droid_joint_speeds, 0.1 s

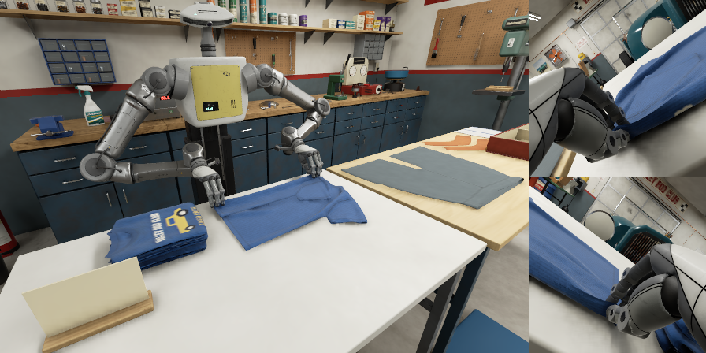R joints 11 47 -71 131 -43 -78 87, 459 -173 21, 50 0 -87, 87 0 50, 0, tips 19 50 131, 25 63 135, 6 61 135, -11 57 131. L joints 8 65 -68 130 -43 -66 102, 463 254 21, 49 0 -87, -87 0 -49, 0, tips 18 -48 132, 25 -64 136, 6 -61 135, -11 -56 131. Torso joints 716. Base. Camera 1194 -411 450, -79 46 -41, 51 86 -3

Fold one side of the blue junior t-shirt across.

[0.07, -0.01, 0.00, 0.11, 0.22, -0.14, -0.18, 0.98, -0.010, -0.102, 0.030, 0.010, 0.059, 0.020, 0.000, 0.029, 0.021, 0.000, 0.021, 0.000, 0.08, 0.03, -0.01, 0.13, 0.33, -0.05, -0.16, 0.98, -0.010, 0.102, 0.031, 0.011, -0.060, 0.011, 0.010, -0.041, 0.012, 0.000, -0.032, 0.000, 0.001, 0.000, 0.000, 0.00]
